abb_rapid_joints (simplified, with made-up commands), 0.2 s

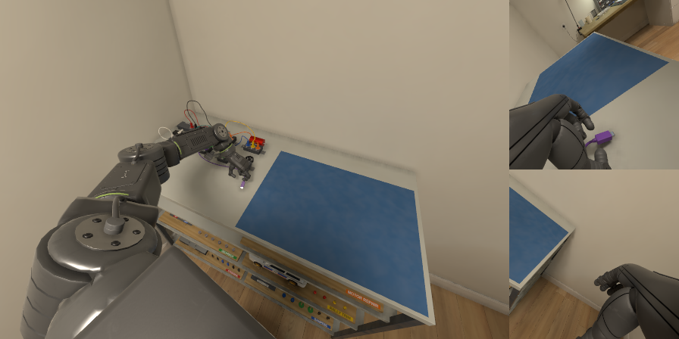R joints 118 113 -93 133 85 -78 20, 343 -419 310, 1 0 -100, 100 1 1, 81, tips 13 -10 103, 18 89 104, 3 90 105, -11 90 102, -24 88 86. L joints 50 57 -61 56 115 -76 -88, 493 404 38, -10 -3 -99, -26 96 0, 17, tips 14 -18 91, 14 -58 92, 6 -36 62, -8 -34 55, -18 -33 50. Torso joints 801. Base. Head 37 46. Camera 117 48 623, 56 42 -72, 60 -80 0
T_ROB_R: MoveAbsJ [117.7,113.3,-93.2,133.0,84.8,-78.5,19.7], v10, fine, tool0;
T_ROB_R: g_MoveTo 80.6;
T_ROB_R: Set_thumb [12.5,-10.4,103.3];
T_ROB_R: Set_index [17.7,89.0,104.3];
T_ROB_R: Set_middle [3.3,89.6,105.3];
T_ROB_R: Set_ring [-10.5,89.9,102.2];
T_ROB_R: Set_little [-23.7,87.9,85.7];
T_ROB_L: MoveAbsJ [49.6,57.3,-60.7,56.0,114.7,-75.6,-88.0], v10, fine, tool0;
T_ROB_L: g_MoveTo 16.9;
T_ROB_L: Set_thumb [14.1,-17.6,90.9];
T_ROB_L: Set_index [14.2,-57.8,92.0];
T_ROB_L: Set_middle [5.7,-36.2,62.3];
T_ROB_L: Set_ring [-8.2,-33.9,55.1];
T_ROB_L: Set_little [-17.9,-32.9,50.3];
Set_torso [801.4];
Set_base [0.0,0.0,0.0];
Set_head [36.6,45.8];

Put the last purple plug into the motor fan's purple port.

T_ROB_R: Set_thumb [12.5,-10.3,103.3];
T_ROB_R: Set_index [17.8,89.0,104.3];
T_ROB_R: Set_ring [-10.6,89.9,102.2];
T_ROB_L: MoveAbsJ [49.1,53.7,-60.9,52.9,113.7,-73.9,-88.5], v150, fine, tool0;
T_ROB_L: g_MoveTo 13.0;
T_ROB_L: Set_thumb [14.1,-21.6,90.9];
T_ROB_L: Set_index [14.5,-56.1,91.9];
T_ROB_L: Set_middle [5.7,-36.2,62.4];
T_ROB_L: Set_ring [-8.2,-33.9,54.5];
T_ROB_L: Set_little [-17.7,-32.9,50.4];
